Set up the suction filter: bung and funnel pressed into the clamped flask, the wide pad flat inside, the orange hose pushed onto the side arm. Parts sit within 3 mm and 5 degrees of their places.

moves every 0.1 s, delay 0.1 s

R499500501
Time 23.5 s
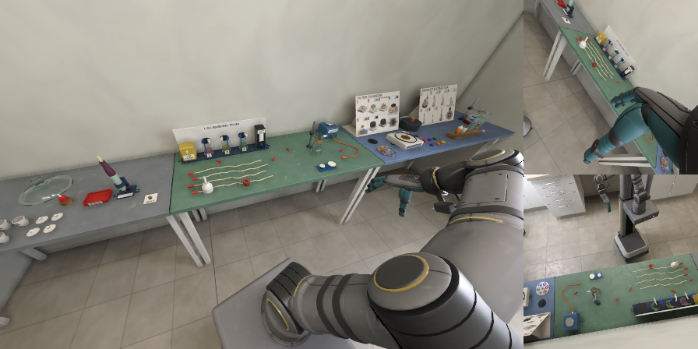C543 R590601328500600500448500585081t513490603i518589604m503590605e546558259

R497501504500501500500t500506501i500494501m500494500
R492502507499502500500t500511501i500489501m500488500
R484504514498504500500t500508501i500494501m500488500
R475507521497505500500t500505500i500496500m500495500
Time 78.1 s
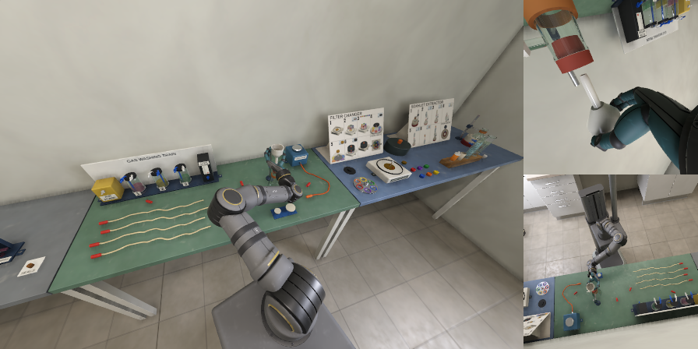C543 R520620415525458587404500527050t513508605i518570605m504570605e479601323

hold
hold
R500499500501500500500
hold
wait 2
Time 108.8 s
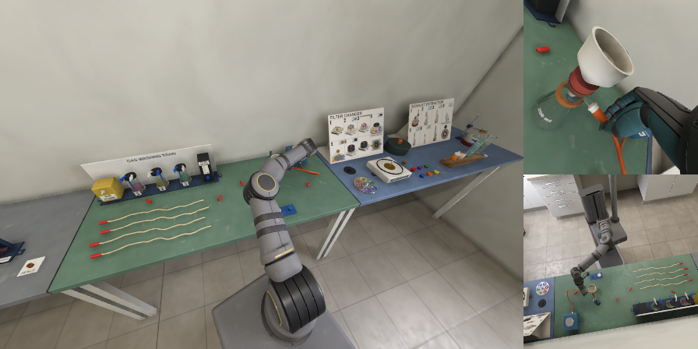C543 R538650421504600501462501592007t512530605i516550606m503547607e503597335

R503499502t502514496i502489497m501493497
R503499501t501512496i500490497m501494497
Rt500511497i499491498
Rt500510497i499492497
Rm500495497
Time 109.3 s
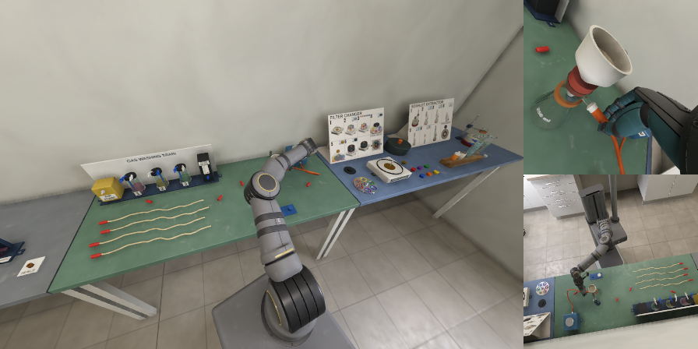C543 R538650421504600501462501592008t513528606i519550606m504547607e503597335

Rt500509498m500495498
Ri499493498m500496498
R502499500t500503499i499499499m500502499
Rt499492499i500509499m499512499
Rt499484499i500516499m500519500
Rt499483499i500516499m500517499
Rt500489499i499510499m500510499
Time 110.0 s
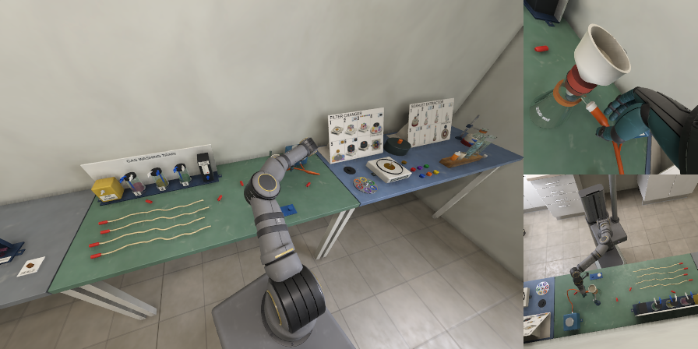C543 R539650421504600501462501593036t513516605i518564606m504564606e503597335

Ri499503500
Rt500499500
hold
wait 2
R500499500
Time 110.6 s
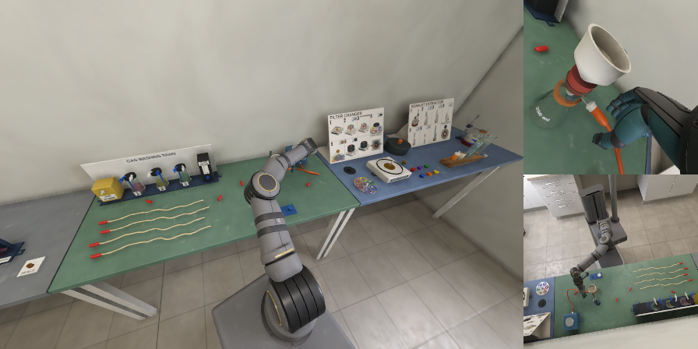C543 R539650421504600501462501593044t513511604i517567606m503567605e503597335

R500497500
R501492500
R503486500
R510477498500500501500
R518471495
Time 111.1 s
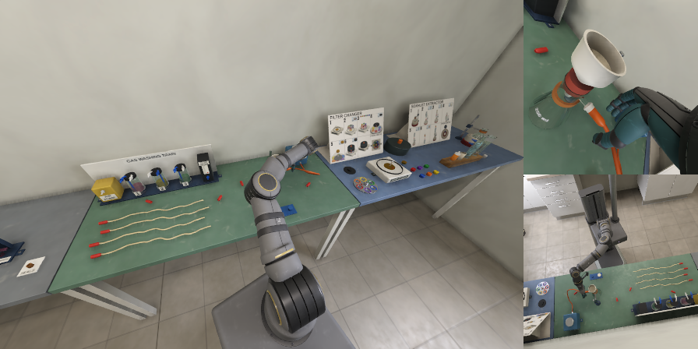C543 R539646421504600501462501593044t513511604i517567606m503567605e504595335

R524468492499499503500
R526470491499499503500
R522477492499499503500
R515484494
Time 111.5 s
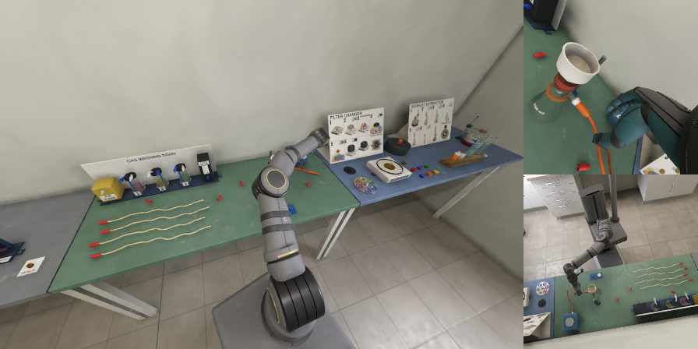C543 R548635418501600500461500592044t513511604i517567606m503567605e512591335

R508491496500500501500
hold
hold
hold
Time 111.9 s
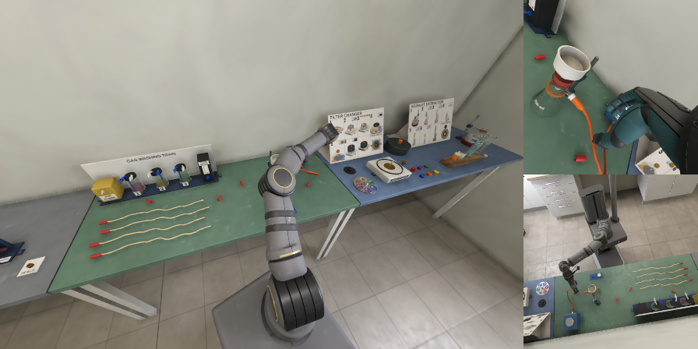C543 R551632417500600500461500592044t513511604i517567606m503567605e513590334

hold
hold
hold
hold
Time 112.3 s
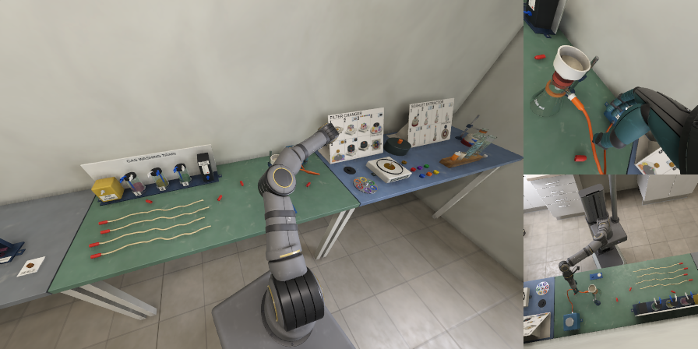C543 R551632417500600500461500592044t513511604i517567606m503567605e513590334

hold
hold
hold
hold
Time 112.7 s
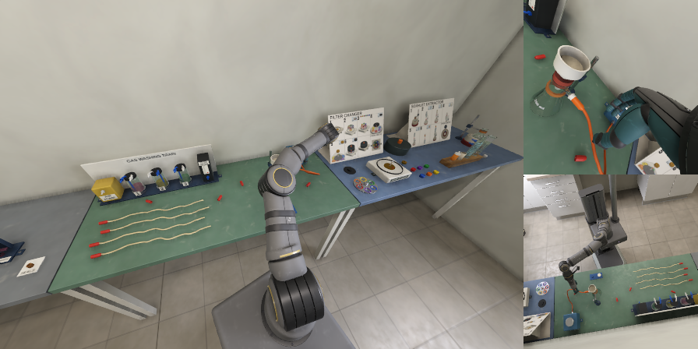C543 R551632417500600500461500592044t513511604i517567606m503567605e513590334

done
